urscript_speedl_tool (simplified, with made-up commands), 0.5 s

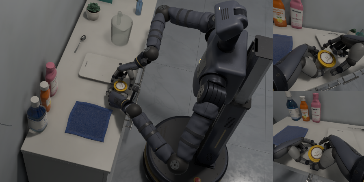R 117 1575 1217, -16 82 -55, -97 -1 26, 54, tips 15 -1 125, 15 94 125, 7 43 74, -10 41 64, -22 40 58. L 108 1609 1196, 16 60 78, 98 1 -21, 49, tips 14 -12 124, 23 -78 125, 6 -74 125, -10 -43 56, -22 -42 51. Camera 1632, 10 79 60, 99 -12 0

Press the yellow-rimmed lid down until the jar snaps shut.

right: speedl(in_tool([0.010, 0.004, -0.020, 0.00, 0.00, 0.00]), a=5)
right: rq_move(145)
right: set_thumb([0.000, 0.022, 0.000])
right: set_index([0.000, -0.024, 0.000])
right: set_middle([0.000, 0.000, 0.000])
right: set_ring([0.000, -0.002, 0.002])
right: set_little([0.002, -0.001, 0.002])
left: speedl(in_tool([0.000, 0.000, 0.000, 0.00, 0.00, 0.00]), a=5)
left: rq_move(164)
left: set_thumb([0.000, 0.000, 0.000])
left: set_index([0.000, 0.000, 0.000])
left: set_middle([0.000, 0.000, 0.000])
left: set_ring([0.000, 0.000, 0.000])
left: set_little([0.000, 0.000, 0.000])
